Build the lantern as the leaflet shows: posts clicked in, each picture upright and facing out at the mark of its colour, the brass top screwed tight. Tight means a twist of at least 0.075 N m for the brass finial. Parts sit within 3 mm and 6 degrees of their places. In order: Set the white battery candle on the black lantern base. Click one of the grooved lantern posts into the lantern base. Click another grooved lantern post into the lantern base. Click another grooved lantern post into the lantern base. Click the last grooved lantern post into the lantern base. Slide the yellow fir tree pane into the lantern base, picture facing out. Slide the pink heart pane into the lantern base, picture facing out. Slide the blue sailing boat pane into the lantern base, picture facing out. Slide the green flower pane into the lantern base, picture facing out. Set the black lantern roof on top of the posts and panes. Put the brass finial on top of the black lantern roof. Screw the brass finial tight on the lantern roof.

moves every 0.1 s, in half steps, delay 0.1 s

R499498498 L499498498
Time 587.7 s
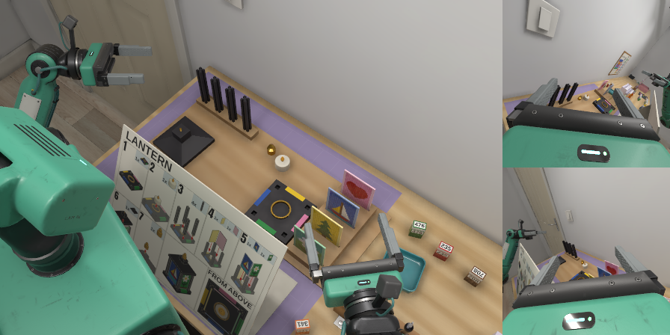C557 R529685338489507599599499511110e525746218 L437698443600507499501472404110e337762400

R499494498 L499494498
R499486498e500488500 L499486498e500488500
R499474498e497474500 L499474498e500474497
R499460498e497462500 L499462498e500462497
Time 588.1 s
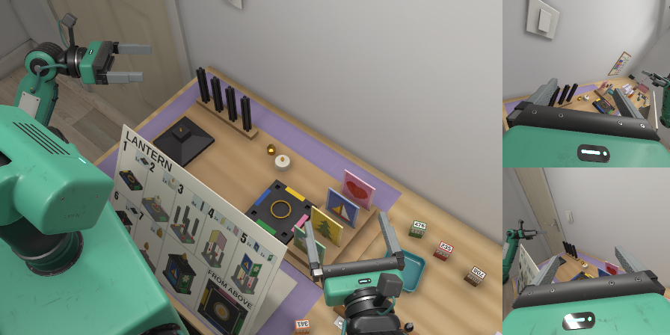C557 R529683338489507599599499511110e525745218 L437696443600507499501472404110e337761400

R499452498e504454502 L497452500e500456503
R499446498e507450502 L497446500e499452511
R497448500e507452502 L499448498e498454510
R497454500e503456500 L499452498e500456503
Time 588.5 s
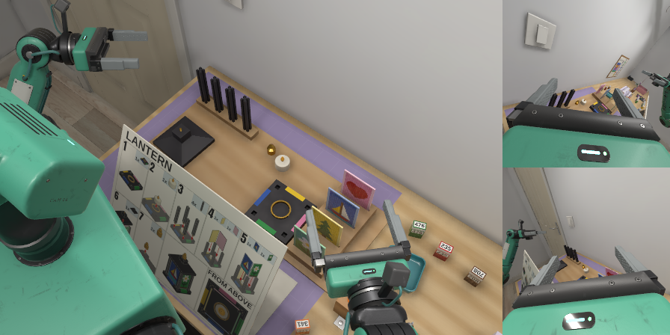C557 R529673338489507599599499511110e526735218 L437685443600507499501472404110e337752401

R499458498e498458501 L499456498e500458500
R499456498e498460501 L499456498e502458499
R499456498e498458501 L497458497e500458497
R499454498e500456500 L499454498e500456500
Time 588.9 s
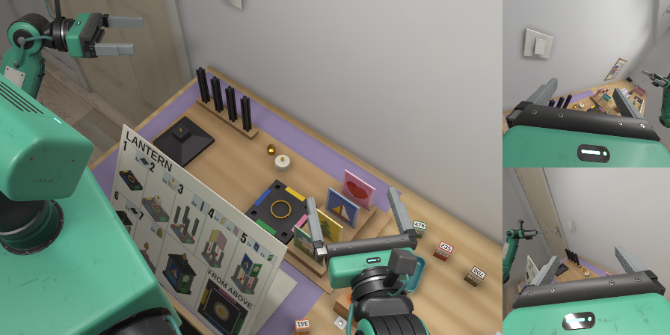C557 R529663338489507599599499511110e526726218 L437676443600507499501472404110e337743402

R497456497e499458498 L499456498e500458500
R497456497e500458500 L497456500e500458500
R499458498e500460500 L497458500e499458498
R499456498e500458500 L499456498e500458500
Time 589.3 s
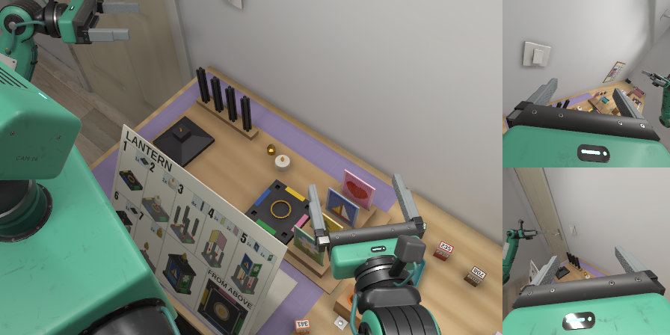C557 R529654338489507599599499511110e526716218 L437667443600507499501472404110e337733401

R497458500e499458498 L499458498e502458499
R497464500e493462498 L497464497e501462492
R499476498e489474499 L497476497e501470486
R497488497e493488498 L499488498
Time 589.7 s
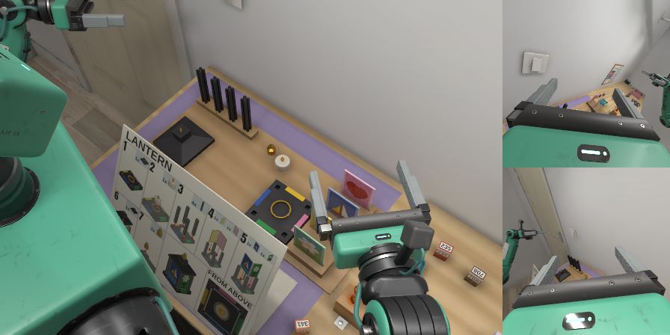C557 R529646338489507599599499511110e526707218 L437659443600507499501472404110e337724401

hold
hold
hold
hold
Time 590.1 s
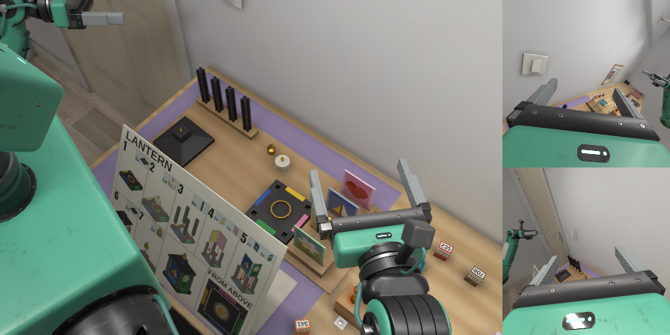C557 R529646338489507599599499511110e525706218 L437658443600507499501472404110e337722400

R503496482 L512514493502506506496
R509498461 L530534486505512512488
R518500438 L549556480505516519500
R524498420e444524474 L560570476508522525492
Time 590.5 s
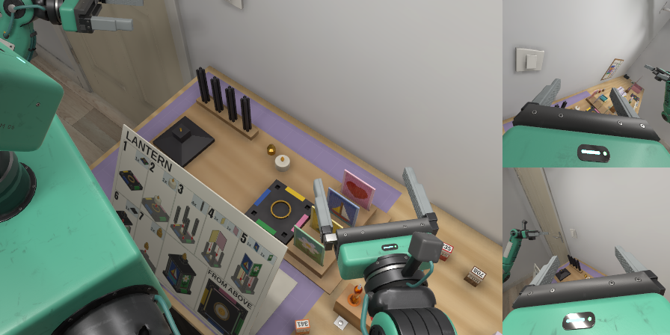C557 R531646333489507599599499511110e522706215 L442663441599513493497474403098e337722402

R525498411e443530482 L566578473509524526500
R525498409 L568580472512526527492
R525498409 L568580472513526525500
R525498414 L565580472513526525492
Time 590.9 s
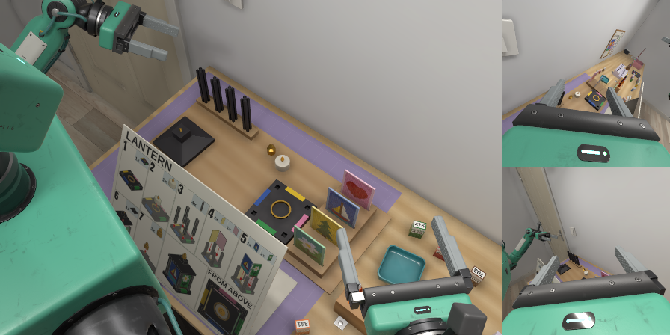C557 R537645314489507599599499511110e510712210 L456680435592533477483480404082e336716413

R519498432 L566580473515524527500
R513498453 L566578473516524526492
R506498476 L565576475518524524500e559472581
R501500492 L566576476516526523492e577486571
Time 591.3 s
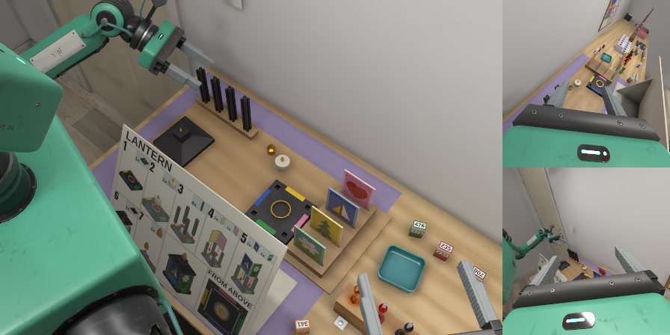C557 R541645301489507599599499511110e504714209 L471698429579552466469486406066e343708431

L568576475518526522500e591500559
L568576475521524522494e601512543
L566574473521524522500e608522527
L566574473521526519500e609526516
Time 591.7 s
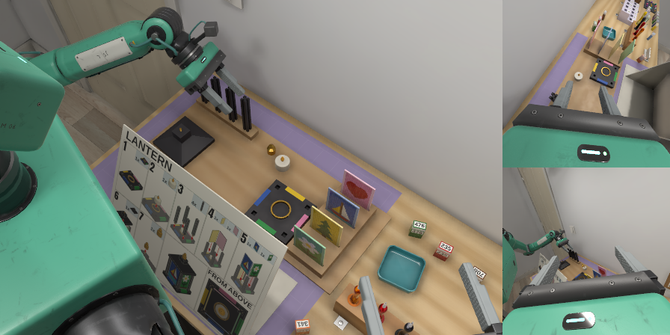C557 R541645301489507599599499511110e504715209 L486715424562569461453492412052e361708443

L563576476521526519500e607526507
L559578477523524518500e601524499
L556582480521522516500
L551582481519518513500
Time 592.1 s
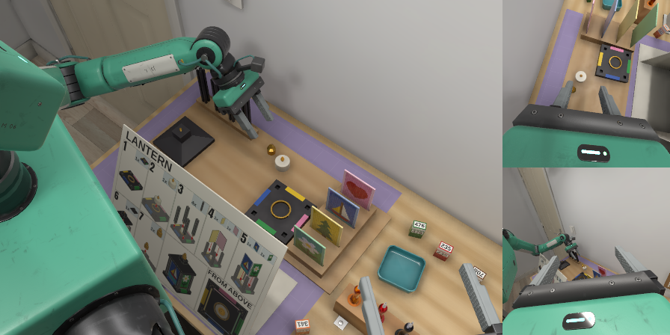C557 R541646301489507599599499511110e503715209 L499732419544582463438498422052e384713445

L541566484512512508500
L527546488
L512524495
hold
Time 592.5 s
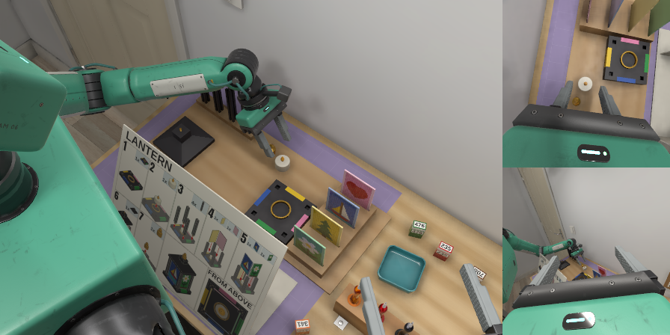C557 R541646301489507599599499511110e503715209 L508746416536587466432499426052e396717442

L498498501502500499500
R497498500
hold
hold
